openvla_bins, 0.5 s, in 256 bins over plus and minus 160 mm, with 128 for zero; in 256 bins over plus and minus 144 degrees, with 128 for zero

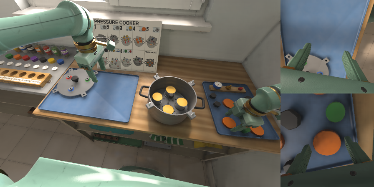R 438 134 530, -1 59 81, -15 80 -58, 71. L -182 -89 485, 1 58 81, -26 79 -56, 66. Base. Head 8 54. Camera 1316, 0 -59 -81

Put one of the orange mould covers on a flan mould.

128 133 134 128 128 128 165 128 128 128 128 128 128 154 128 128 128 128 128
